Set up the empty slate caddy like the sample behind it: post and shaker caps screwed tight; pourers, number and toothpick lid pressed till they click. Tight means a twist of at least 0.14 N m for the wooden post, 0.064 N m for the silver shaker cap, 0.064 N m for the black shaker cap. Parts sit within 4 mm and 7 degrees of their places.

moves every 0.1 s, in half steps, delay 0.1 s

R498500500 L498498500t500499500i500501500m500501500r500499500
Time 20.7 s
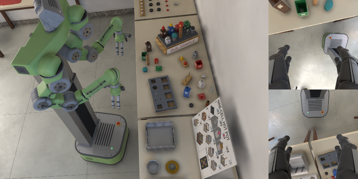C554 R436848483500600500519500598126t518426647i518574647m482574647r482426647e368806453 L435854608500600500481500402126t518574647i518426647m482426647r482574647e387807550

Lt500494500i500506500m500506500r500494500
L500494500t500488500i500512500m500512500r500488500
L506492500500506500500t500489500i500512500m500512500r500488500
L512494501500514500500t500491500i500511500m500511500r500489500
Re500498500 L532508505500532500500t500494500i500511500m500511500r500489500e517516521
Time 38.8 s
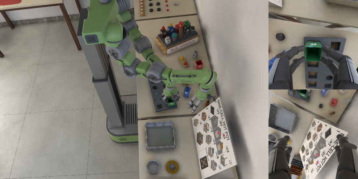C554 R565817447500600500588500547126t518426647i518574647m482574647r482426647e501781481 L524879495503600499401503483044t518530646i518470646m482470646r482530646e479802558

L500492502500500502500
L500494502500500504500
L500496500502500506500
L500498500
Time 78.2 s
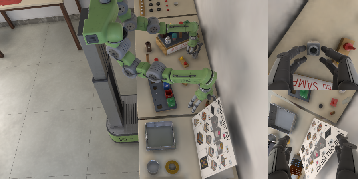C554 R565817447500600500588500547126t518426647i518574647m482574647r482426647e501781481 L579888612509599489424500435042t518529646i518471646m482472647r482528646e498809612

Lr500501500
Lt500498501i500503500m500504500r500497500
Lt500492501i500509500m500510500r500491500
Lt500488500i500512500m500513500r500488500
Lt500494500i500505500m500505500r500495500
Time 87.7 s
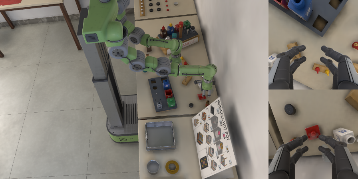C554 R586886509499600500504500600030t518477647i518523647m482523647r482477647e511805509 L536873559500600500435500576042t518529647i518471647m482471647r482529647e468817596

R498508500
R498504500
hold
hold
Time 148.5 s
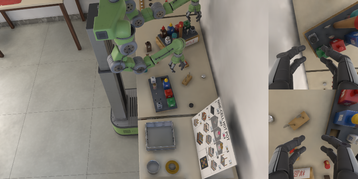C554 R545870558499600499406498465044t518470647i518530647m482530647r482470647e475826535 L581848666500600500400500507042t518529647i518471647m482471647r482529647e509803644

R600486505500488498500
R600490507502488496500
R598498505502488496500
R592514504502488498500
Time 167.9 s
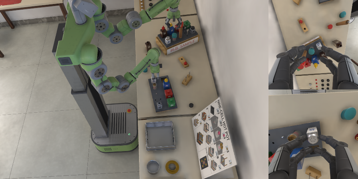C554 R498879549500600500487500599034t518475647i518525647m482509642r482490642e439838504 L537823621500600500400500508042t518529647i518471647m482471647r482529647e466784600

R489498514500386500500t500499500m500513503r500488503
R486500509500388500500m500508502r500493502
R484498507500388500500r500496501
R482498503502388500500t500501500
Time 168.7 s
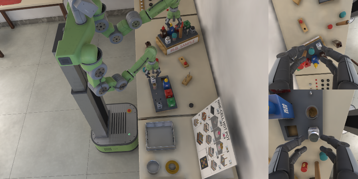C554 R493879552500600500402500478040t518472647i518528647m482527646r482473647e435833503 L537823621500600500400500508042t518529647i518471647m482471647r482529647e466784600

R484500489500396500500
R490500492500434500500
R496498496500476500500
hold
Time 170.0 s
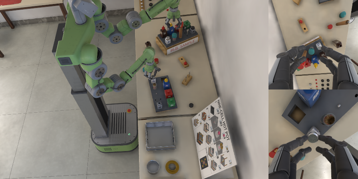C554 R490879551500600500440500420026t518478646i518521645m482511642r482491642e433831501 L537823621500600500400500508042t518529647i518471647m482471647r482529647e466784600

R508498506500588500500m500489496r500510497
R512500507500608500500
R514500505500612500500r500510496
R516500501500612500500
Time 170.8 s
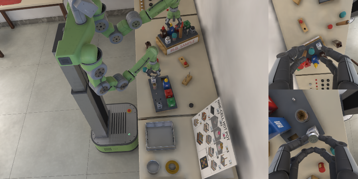C554 R496879552500600500409500542025t518480646i518521646m482506641r482495641e437834505 L537823621500600500400500508042t518529647i518471647m482471647r482529647e466784600

R509498484500612500500
R505500482502612500500
R503500482500612500500
R499500482500612500500
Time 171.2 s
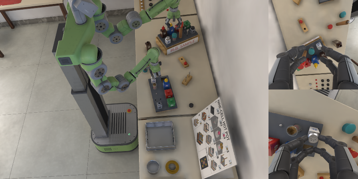C554 R498879549500600500470500595025t518480646i518521646m482506641r482495641e439837504 L537823621500600500400500508042t518529647i518471647m482471647r482529647e466784600

R497498484500606500500
R496498490502568500500
hold
R498500498500504500500
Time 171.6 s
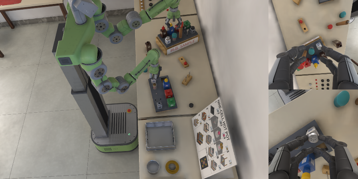C554 R498879546500600501539499592025t518480646i518521646m482506641r482495641e438840503 L537823621500600500400500508042t518529647i518471647m482471647r482529647e466784600

hold
hold
R498498498500498500500t500514495i500479492m500492496r500508496
Rt500505499i500492498m500497499r500503499
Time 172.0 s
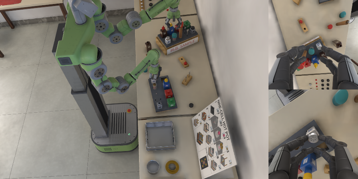C554 R498879546500600500540500592025t518480646i518521646m482507641r482495641e438840503 L537823621500600500400500508042t518529647i518471647m482471647r482529647e466784600

R498498500500498500500t500499500i500501500m500501500r500499500
R498498500500490498500t500499500i500501500m500501500
R500500506500452498500t500499500i500502500m500502500r500498500
R501500512500410500500t500498500i500502500m500502500r500498500
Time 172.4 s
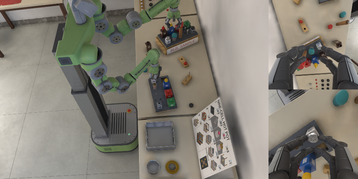C554 R498879546500600500537500593029t518478646i518523646m482508642r482494642e438839503 L537823621500600500400500508042t518529647i518471647m482471647r482529647e466784600

R499498516500390500500t500494500i500505500m500508501r500491501
R495498516502384500500t500493500i500505500m500514503r500484503
R489498514502382500500t500495500i500503500m500515503r500484504
R487498511500382498500t500499500m500511503r500487503
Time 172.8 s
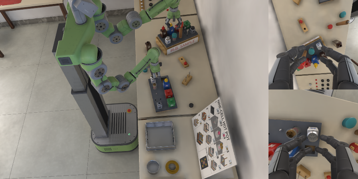C554 R498879550500600500464500593038t518472646i518527646m482515643r482486643e439837504 L537823621500600500400500508042t518529647i518471647m482471647r482529647e466784600

R484500507500382498500t500501500m500507502r500492502
R482498507500384500500
R480498503500384500500
R480498499500382500500
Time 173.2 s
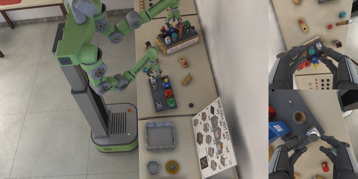C554 R495879552500600500405500533040t518471646i518528646m482526646r482473646e437835504 L537823621500600500400500508042t518529647i518471647m482471647r482529647e466784600

R482500495500382498500m500501500
R482500491500382498500
R485498487500382500500
R487498487500390500500
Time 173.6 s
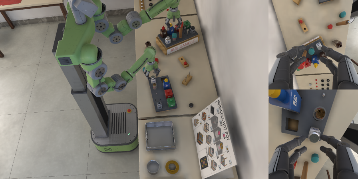C554 R492879552501600500414501449040t518472646i518528646m482527646r482473646e434833503 L537823621500600500400500508042t518529647i518471647m482471647r482529647e466784600

R490498490500432500500
R494500496500476500500
R498500498
R500500498500500500500
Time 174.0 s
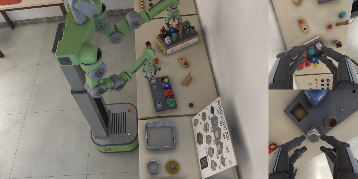C554 R490879550500600500452500412040t518472646i518528646m482528646r482473646e432831501 L537823621500600500400500508042t518529647i518471647m482471647r482529647e466784600

hold
R498498498
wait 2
Rt500505500i500495500m500495500r500505500
Rt500511500i500489500m500489500r500510500
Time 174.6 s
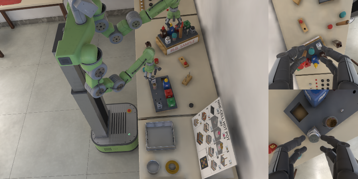C554 R490879550500600500452500412040t518472646i518528646m482528646r482473646e432831501 L537823621500600500400500508042t518529647i518471647m482471647r482529647e466784600

Rt500511500i500489500m500489500r500511500
Rt500502499i500495499m500495499r500504499
Rt500507496i500485494m500489495r500511495
Rt500514493i500475488m500481490r500519490
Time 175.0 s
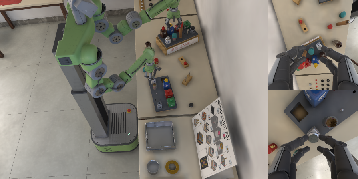C554 R490879550500600500452500412028t518478647i518522647m482517646r482482646e432831501 L537823621500600500400500508042t518529647i518471647m482471647r482529647e466784600

R500500502502526500500t500517493i500476489m500481491r500519491
R506498506502572500500t500520493i500474490m500485494r500515494
R510498508500604500500
R514500509500616500500i500474490
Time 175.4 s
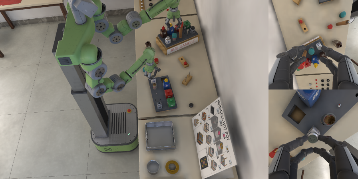C554 R491879551500600501432501426025t518479646i518520645m482506640r482494640e433832502 L537823621500600500400500508042t518529647i518471647m482471647r482529647e466784600

R516500505500618500500i500473488
R516500501500618502500
R516500497500618500500
R514498495500618500500
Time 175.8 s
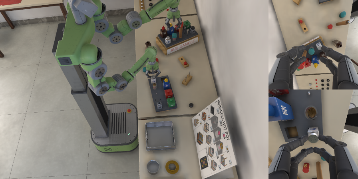C554 R494879552500600500400500503025t518480646i518521646m482506641r482494641e436834504 L537823621500600500400500508042t518529647i518471647m482471647r482529647e466784600

R512500491500618500500
R511500486502618500500
R509500484502618500500
R505500482500616500500
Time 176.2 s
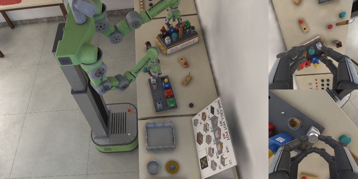C554 R498879551500600500439500579025t518480646i518521646m482506641r482494641e438837505 L537823621500600500400500508042t518529647i518471647m482471647r482529647e466784600

R501498484500602500500
R499500488502578500500
R498500492502554500500
R498498494500538500500
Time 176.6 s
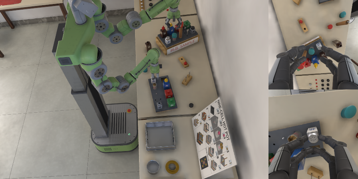C554 R498879547500600500512499599025t518480646i518521646m482506641r482494641e438840503 L537823621500600500400500508042t518529647i518471647m482471647r482529647e466784600

R498498496500524500500
hold
R498500498502504500500
hold
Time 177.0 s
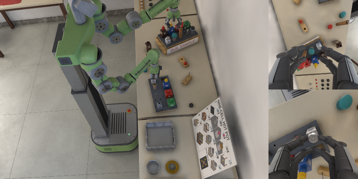C554 R498879547500600500526500597025t517479646i518521646m482506641r482494641e438840503 L537823621500600500400500508042t518529647i518471647m482471647r482529647e466784600

hold
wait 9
R498500498500500500500t501510497i499486496m500495498r500505498
Rt500501500i500499500m500499500r500501500
R500500498500498500500t500499500i500501500m500501500r500499500
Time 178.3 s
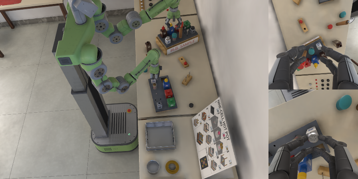C554 R498879547500600501526499597026t518479646i518521646m482506642r482494641e438840503 L537823621500600500400500508042t518529647i518471647m482471647r482529647e466784600

R498498498t500498500i500501500m500501500r500499500
R498490498t500498500i500501500m500502500r500498500
R498480496t500498500i500502500m500502500r500497500
R499476486502496498500t500492500i500508500m500516503r500485503
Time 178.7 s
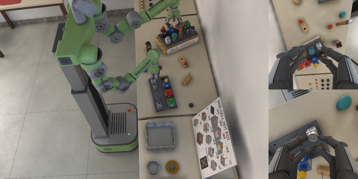C554 R498877547500600501525499597031t517476646i518523646m482508642r482491642e439839503 L537823621500600500400500508042t518529647i518471647m482471647r482529647e466784600

R499478468500484500500t501493500i500507500m500518504r500482504
R503482438500464500500t501496500i500505500m500517504r500484504
R508482410500444500500m500510502r500490502
R521486403500434500500m500506501r500494501
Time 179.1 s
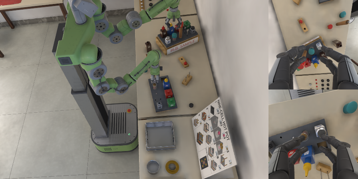C554 R499874538500600502507498600044t518470646i518530647m482525646r482475646e437838500 L537823622500600500400500508042t518529647i518471647m482471647r482529647e466784600

R532492411498430500500
R544496422498428498500
R551496432498426498500
R561496443498426498500
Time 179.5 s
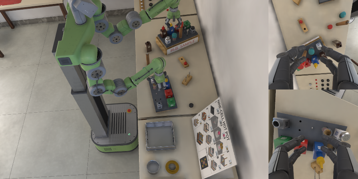C554 R507872519500600501456499590044t518470647i518530647m482529647r482471646e437834494 L537823621500600500400500508042t518529647i518471647m482471647r482529647e466784600

R566496453498426500500
R574498459500426498500
R580500466500428498500
R583510470500428498500
